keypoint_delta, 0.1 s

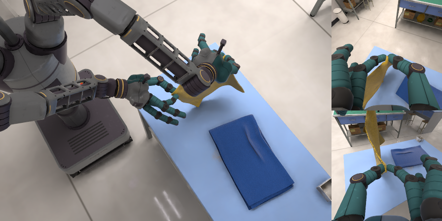R -29 1341 621, 88 47 9, 15 -8 -99, 0, tips 0 -18 233, 37 124 232, 0 10 235, -37 124 232. L 193 1199 727, 39 64 67, 85 3 -53, 0, tips 0 17 230, 37 -124 232, 0 -11 231, -37 -124 232. Camera 2396, -4 93 37, 100 5 0

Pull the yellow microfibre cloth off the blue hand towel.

R505469470485516522490516523t500530485i500500500m500457475 L502513509511505485521505483t500480490i500499500m500531483r500500499
